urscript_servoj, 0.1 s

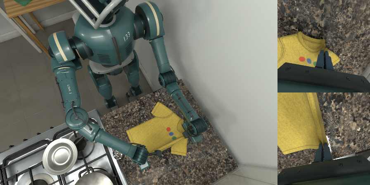R joints 85 11 -102 51 -90 72 -47, 614 -98 200, 10 -1 -99, 99 -3 10, 4. L joints 52 -3 -2 56 -1 -102 92, 621 194 201, 11 1 -99, 99 -3 11, 4. Torso joints 476. Base. Camera 568 -106 1124, -31 16 -94, 43 90 2
servoj([1.4801, 0.1931, -1.7826, 0.8898, -1.5683, 1.2645, -0.8242]) # right
rq_move(245) # right
servoj([0.9134, -0.0543, -0.0369, 0.9691, -0.0168, -1.7761, 1.6046]) # left
rq_move(247) # left
set_torso([0.476])
set_base([0.000, 0.000, 0.0000])

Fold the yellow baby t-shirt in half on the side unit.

servoj([1.4831, 0.1973, -1.7836, 0.8992, -1.5722, 1.2609, -0.8178]) # right
rq_move(240) # right
servoj([0.9114, -0.0534, -0.0358, 0.9763, -0.0130, -1.7781, 1.5968]) # left
set_base([0.000, 0.000, -0.0001])
